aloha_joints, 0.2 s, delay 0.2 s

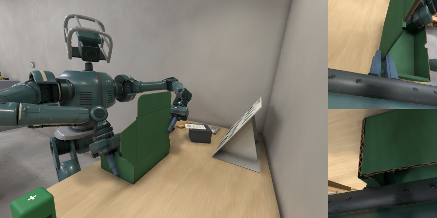R joints 88 40 -98 118 -126 73 -107, 482 -108 24, 50 9 -86, -20 98 -2, 9. L joints 103 53 -106 98 -45 46 -53, 509 122 129, 15 -75 -65, -98 -20 0, 8. Torso joints 282. Base. Camera 897 -364 360, -64 74 -22, 75 66 6
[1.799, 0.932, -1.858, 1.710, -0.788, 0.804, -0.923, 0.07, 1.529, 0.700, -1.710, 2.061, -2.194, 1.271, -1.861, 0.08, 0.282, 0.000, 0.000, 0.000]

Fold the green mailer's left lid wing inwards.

[1.795, 0.926, -1.857, 1.707, -0.787, 0.797, -0.916, 0.03, 1.520, 0.694, -1.725, 2.067, -2.241, 1.272, -1.843, 0.00, 0.282, 0.000, 0.000, 0.000]
